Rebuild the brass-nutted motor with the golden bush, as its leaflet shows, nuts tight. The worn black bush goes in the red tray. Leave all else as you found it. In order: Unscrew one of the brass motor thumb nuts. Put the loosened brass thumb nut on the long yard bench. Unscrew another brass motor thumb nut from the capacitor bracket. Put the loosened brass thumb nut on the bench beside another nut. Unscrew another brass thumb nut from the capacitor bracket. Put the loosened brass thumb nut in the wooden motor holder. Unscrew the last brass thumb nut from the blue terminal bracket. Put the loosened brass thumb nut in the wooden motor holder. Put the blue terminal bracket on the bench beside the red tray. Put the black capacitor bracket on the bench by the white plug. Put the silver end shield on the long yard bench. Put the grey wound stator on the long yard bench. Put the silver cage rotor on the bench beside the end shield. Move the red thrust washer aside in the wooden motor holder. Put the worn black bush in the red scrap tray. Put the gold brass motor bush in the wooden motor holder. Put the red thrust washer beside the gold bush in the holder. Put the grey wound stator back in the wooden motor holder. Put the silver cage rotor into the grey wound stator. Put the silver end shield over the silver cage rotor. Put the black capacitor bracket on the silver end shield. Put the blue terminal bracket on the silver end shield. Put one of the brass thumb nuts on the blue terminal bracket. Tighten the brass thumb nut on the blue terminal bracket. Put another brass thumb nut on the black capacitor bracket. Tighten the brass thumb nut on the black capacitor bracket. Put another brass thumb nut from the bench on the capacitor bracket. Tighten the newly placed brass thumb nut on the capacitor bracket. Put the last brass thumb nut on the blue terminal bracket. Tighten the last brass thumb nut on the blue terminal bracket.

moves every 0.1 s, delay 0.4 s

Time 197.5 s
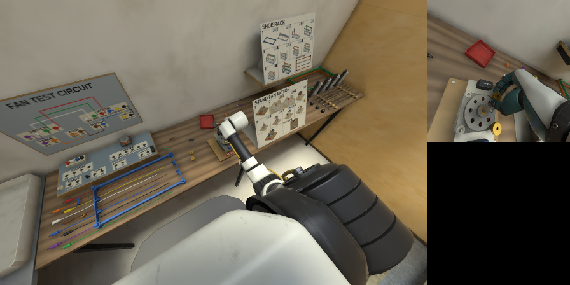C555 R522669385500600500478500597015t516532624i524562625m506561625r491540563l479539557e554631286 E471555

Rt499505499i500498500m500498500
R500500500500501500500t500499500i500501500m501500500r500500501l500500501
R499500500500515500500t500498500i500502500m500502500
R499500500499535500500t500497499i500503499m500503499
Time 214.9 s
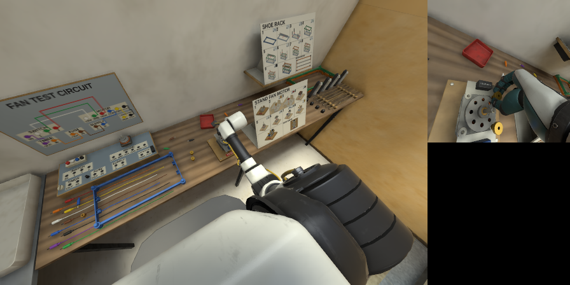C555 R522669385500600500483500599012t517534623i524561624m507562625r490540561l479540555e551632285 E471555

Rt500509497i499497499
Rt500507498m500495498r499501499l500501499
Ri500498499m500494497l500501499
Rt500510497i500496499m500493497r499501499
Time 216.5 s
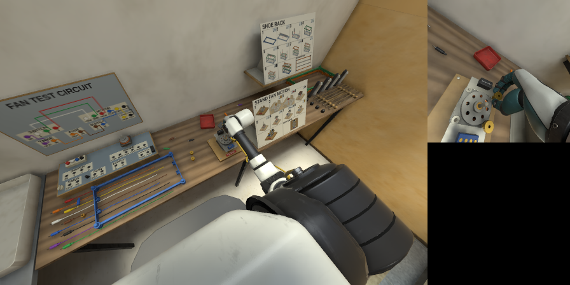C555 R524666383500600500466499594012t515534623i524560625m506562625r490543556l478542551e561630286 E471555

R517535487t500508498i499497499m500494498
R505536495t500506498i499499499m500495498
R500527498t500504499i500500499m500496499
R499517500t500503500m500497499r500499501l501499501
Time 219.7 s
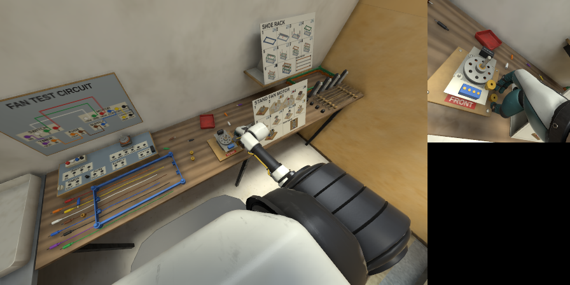C555 R539677373500600500466499594029t515525624i523569626m506569626r490540566l479539560e578626276 E471555

hold
hold
hold
R499500500
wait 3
R499494500t500502499i500498499m500498499
R499487500500503500500t501509498i500494498m500495498r500500499l500500499
R498479499499511500500t500504499i500497499m500497499r499500500
R496475498499521500500t501511498i500494499m500495499r500500498l500500498
R493480498500529500500t502518494i499491498m500492497r500500497l501500497
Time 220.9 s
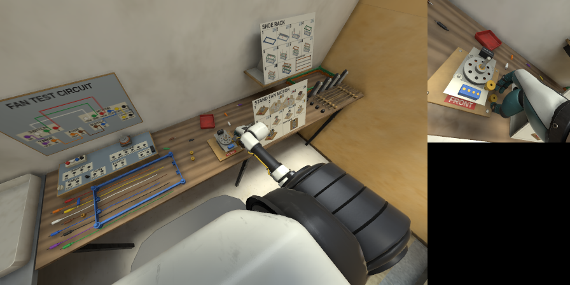C555 R539676373500600500466500594029t515525624i523569626m506569626r490540566l479539560e578626276 E471555

R492489498500534500500t500495502i500503501m500502501r500500501l501500501
R492496498500536499500t499489503
R493498498500537499500i501508502r500500502l500500502
R493499498500537499500r500500501
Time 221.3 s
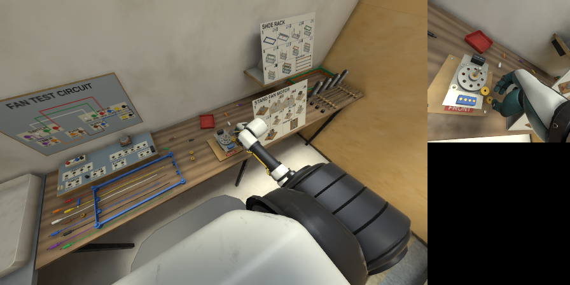C555 R538668373500600500485500599014t516534622i523562624m506564624r490540565l478539558e578626277 E471555

R493499498500537499500
R492499497499537499500
R492499497499537500500
R492498498500537500500
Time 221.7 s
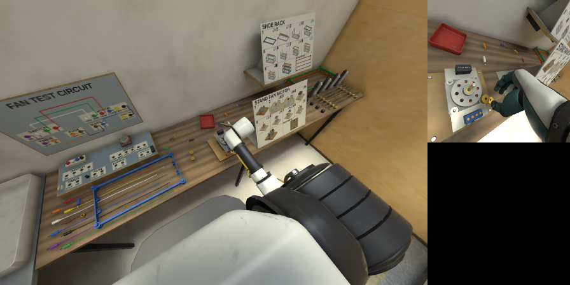C555 R536665372499600500539500592025t515527624i524567625m506567625r490540566l479539559e556634276 E471555

R493498498500537499500
R493498498499536499500
R493500497499535499500
R493506497500531500500
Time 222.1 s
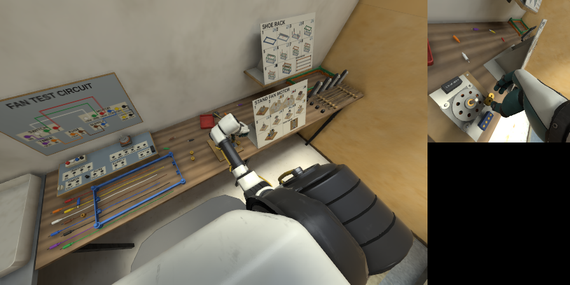C555 R533664371499600500579501561025t515527624i524567625m506567625r490540566l479539559e540634282 E471555

R495512498500526500500
R497514499500516500500
R498512499499507500500
R499508499500502500500
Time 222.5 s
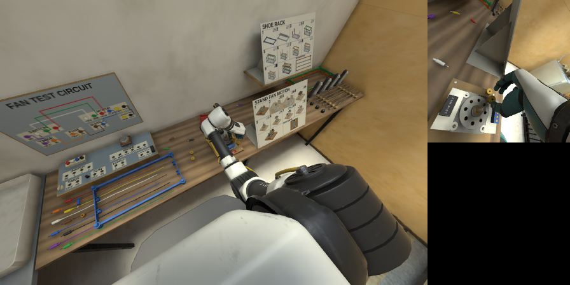C555 R531664371499600500597500523025t515527624i524567625m506567625r490540566l479539559e532631288 E471555

hold
hold
hold
R499500499500499500500t500505500i500495500m500495500
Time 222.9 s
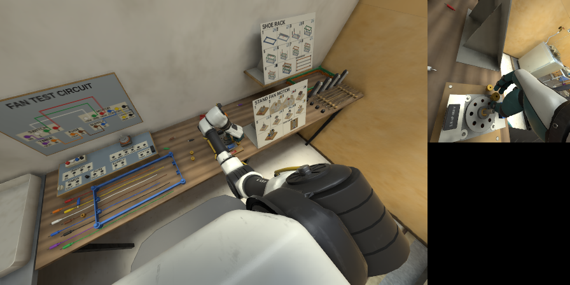C555 R530669370499600500600501503025t515527624i524567625m506567625r490540566l479539559e528629293 E471555

R499500499500494500500
R499501499500475500500i500495500
R500501499500453500500t501511497i499495498m500496498r500500499l500500499
R500501498500441500500t502521493i498491497m500491496r500500497l501500497
R500500499500438500500t502521492i498491496
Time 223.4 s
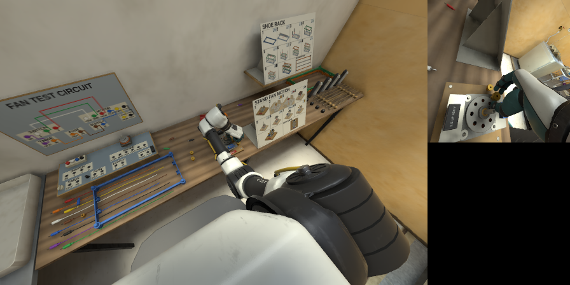C555 R530669370499600500600501505019t515530624i524564626m506563625r490540566l479539559e528629292 E471555

R501500499501437500500t501523491i499489496m500490495r500500497
R501499499501437500500t500521491i499490496r500500497l501500497
R501499500501438501500t500521492m499490496
R500499500500440501500t499519492i498491497m499491496r500500497
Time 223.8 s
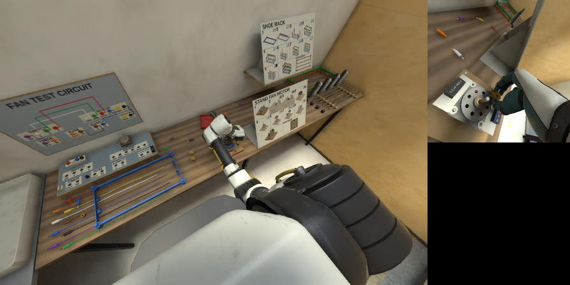C555 R530669370499600499579501562013t517534624i523562625m506562625r490540564l479539558e535634282 E471555

R500499500500442501500t499519493r500500497l500500498
R500499500500444501500t499518494i498492498m500492497
R500499501500448501500t499517494r500501497l500501498
R500499501500451501500
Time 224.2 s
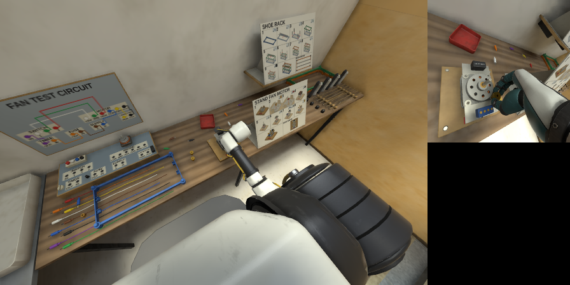C555 R530669370500600499505501600012t517534624i524561624m506562624r490540561l480539554e557635273 E471555

R500499501500453501500t499514495i499493498m500493497l500501499
R500499501500468502500t499512496i499495498m500494498r499501499l500501499
R499499501500485502500t499511496m500495498
Rr500502499l500501499
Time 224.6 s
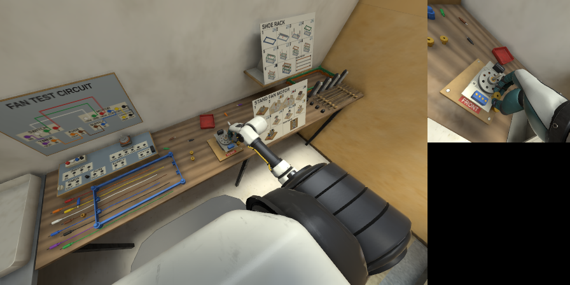C555 R530669370501600500436501577013t516534624i523561625m505562625r490540558l479540552e579624279 E471555

R499499500499500500500t499513496m500494498
Rt498511497i500496499m501495498l500501500
Rt498512496i500495499r499501500
Rt499507498i500497499m500497499
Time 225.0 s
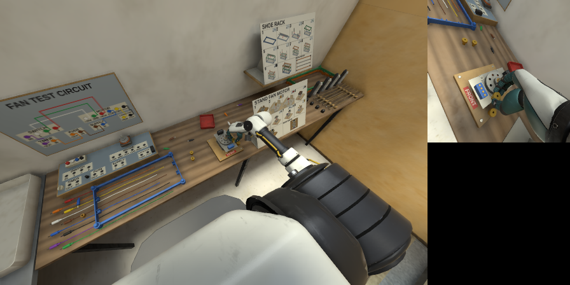C555 R530669370500600500412500548014t516533624i523561625m505562625r490541557l479541551e584618287 E471555

R499499500500501500500t500501500i499500500m499499500r500499500
R499499500500510500500t501498500i499502500m499502500r501499500l500499500
R499499500500527499500t501498500i499503500m500503500
R499500499500541499500
